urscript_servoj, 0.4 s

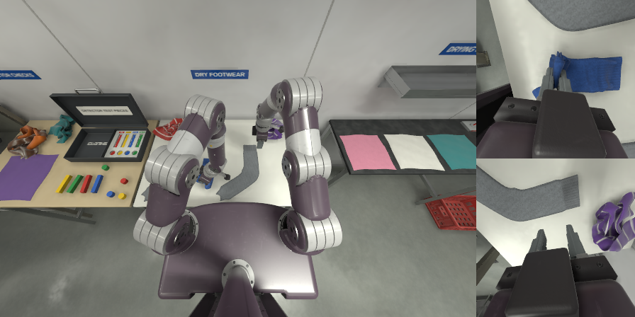R joints -10 57 -13 103 0 33 -78, 504 -113 999, 0 0 -100, 100 -4 0, 42. L joints -22 46 24 117 92 -26 1, 329 187 914, 5 46 -89, 94 -32 -12, 13. Torso joints 832. Base. Head 0 60. Camera 10 0 1691, 50 0 -87, 0 -100 0
servoj([-0.1683, 1.0005, -0.2327, 1.7897, 0.0048, 0.5768, -1.3679]) # right
rq_move(141) # right
servoj([-0.3864, 0.8055, 0.4220, 2.0388, 1.6093, -0.4607, 0.0245]) # left
rq_move(220) # left
set_torso([0.832])
set_base([0.000, 0.000, 0.0000])
set_head([0.0003, 1.0477])

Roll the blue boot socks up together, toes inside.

servoj([-0.1681, 1.0005, -0.2326, 1.7899, 0.0057, 0.5772, -1.3688]) # right
servoj([-0.3619, 1.0275, 0.0976, 1.9977, 2.2950, -0.5736, -0.6659]) # left
rq_move(236) # left
set_base([0.000, 0.000, -0.0001])
